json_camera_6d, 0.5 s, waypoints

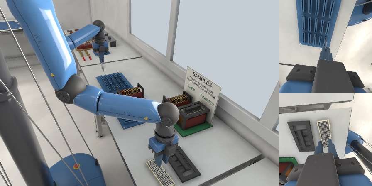R 82 254 709, -2 84 54, -86 27 -44, 20. L -256 -222 1281, -2 84 55, -91 21 -36, 2. Base. Camera 1478, 2 -84 -54
{"right": {"position": [0.082, 0.254, 0.709], "rotation": [0.515, 0.472, -0.715, -0.857, 0.267, -0.441], "gripper": 0.020}, "left": {"position": [-0.256, -0.222, 1.281], "rotation": [0.421, 0.503, -0.755, -0.907, 0.215, -0.363], "gripper": 0.002}, "base": [0.000, 0.000, 0.000]}

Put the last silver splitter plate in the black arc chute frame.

{"right": {"position": [0.082, 0.254, 0.708], "rotation": [0.515, 0.473, -0.715, -0.857, 0.268, -0.441], "gripper": 0.020}, "left": {"position": [-0.147, -0.133, 1.132], "rotation": [0.421, 0.499, -0.757, -0.907, 0.212, -0.364], "gripper": 0.000}, "base": [0.000, 0.000, 0.000]}
